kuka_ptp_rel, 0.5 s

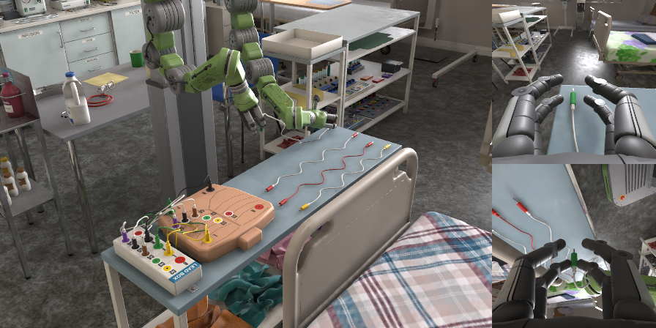R joints 9 -25 82 64 140 149 -35, 485 -174 168, 14 32 -94, -91 42 0, 23, tips 18 -20 147, 18 20 146, -18 11 144, -18 -11 144. L joints -23 5 40 34 -11 -139 -107, 490 256 51, -3 94 -34, 100 3 0, 32, tips 18 24 147, 18 -24 147, -18 -25 147, -18 25 147. Torso joints 727. Base. Camera 1513 -1299 855, -61 63 -48, 73 68 -3

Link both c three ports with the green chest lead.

R: GRIP(23.6)
L: PTP_REL {A1 1.15, A2 2.09, A3 -3.70, A4 -2.36, A5 -2.68, A6 4.51, A7 0.05}
L: GRIP(0.0)
L: SET_thumb({thumb_x 0.0, thumb_y -7.8, thumb_z -2.6})
L: SET_index({index_x 0.0, index_y 10.8, index_z -4.2})
L: SET_middle({middle_x 0.0, middle_y 11.0, middle_z -3.8})
L: SET_ring({ring_x 0.0, ring_y -11.3, ring_z -4.1})
